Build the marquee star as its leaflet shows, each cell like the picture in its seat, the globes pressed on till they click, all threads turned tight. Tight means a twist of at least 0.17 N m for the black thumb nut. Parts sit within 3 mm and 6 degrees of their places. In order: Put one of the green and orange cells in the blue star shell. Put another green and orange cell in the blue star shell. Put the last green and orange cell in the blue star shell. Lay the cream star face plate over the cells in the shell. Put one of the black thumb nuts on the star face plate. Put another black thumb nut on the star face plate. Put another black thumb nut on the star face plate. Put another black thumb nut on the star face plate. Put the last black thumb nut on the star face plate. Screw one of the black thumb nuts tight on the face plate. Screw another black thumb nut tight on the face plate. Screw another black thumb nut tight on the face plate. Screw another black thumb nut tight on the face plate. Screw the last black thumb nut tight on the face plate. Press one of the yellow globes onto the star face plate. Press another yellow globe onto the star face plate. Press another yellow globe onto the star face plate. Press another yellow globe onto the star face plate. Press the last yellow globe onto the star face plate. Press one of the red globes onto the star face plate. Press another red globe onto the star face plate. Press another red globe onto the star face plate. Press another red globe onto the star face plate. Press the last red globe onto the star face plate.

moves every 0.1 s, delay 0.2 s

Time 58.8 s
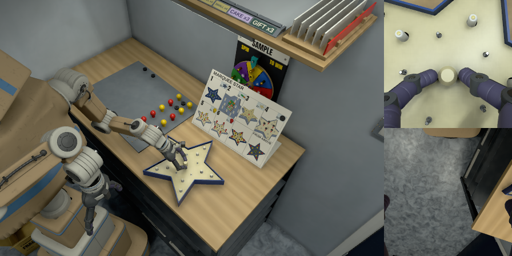C550 R439703341500600500541500591126t500426646i500574647e397631308 L495777428554584500500500400026t500521646i500479646e406744461

L498489501t500503500
L498480504500499499500
L495473519500496499500
L491471536500493499500i500499500
L486476552500491499500e482505467
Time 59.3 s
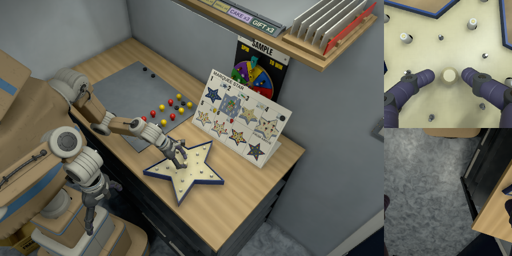C550 R439703341500600500541500591126t500426646i500574647e397631308 L495770431555583501502500400031t500524646i500477646e404746455

L483482562500489498500e484503468
L481490566501487498500e488501474
L481494567502486498500e495500481
L481496567502485498500e502499487
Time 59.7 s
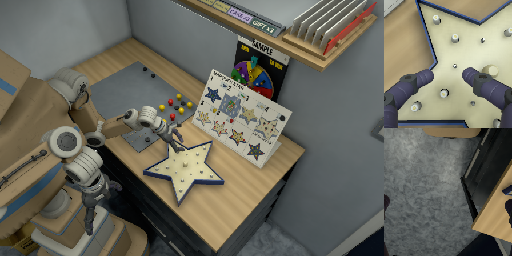C550 R439703341500600500541500591126t500426646i500574647e397631308 L490764451556583506514498401032t500524646i500476646e397747440

L480497567502484498500
L479498567502483498500
L478498567502483498500
L476498569502482498500
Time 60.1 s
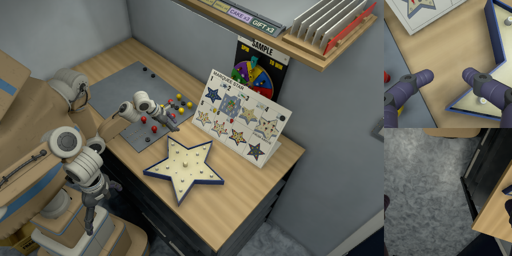C550 R439703341500600500541500591126t500426646i500574647e397631308 L483763477555581519533499406032t500524646i500476646e401746432

L476497568503481498500
L475498567503481498500
L474498568503481498500
L474498566503481498500
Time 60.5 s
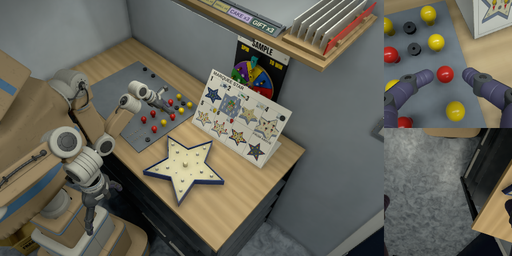C550 R439703341500600500541500591126t500426646i500574647e397631308 L474763504551579533555499416032t500524646i500476646e410746436

L474497565503481498500
L473497565503482498500
L472497566503482498500
L472498564503483499500
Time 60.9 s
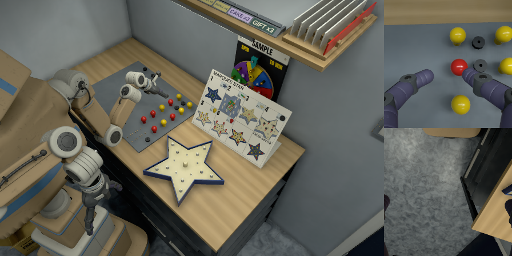C550 R439703341500600500541500591126t500426646i500574647e397631307 L464763531543577547574499433032t500524646i500476646e415744448

L472498563503484499500
L470498564503484499500
L470497562503485499500e496486544
L469498563503486499500
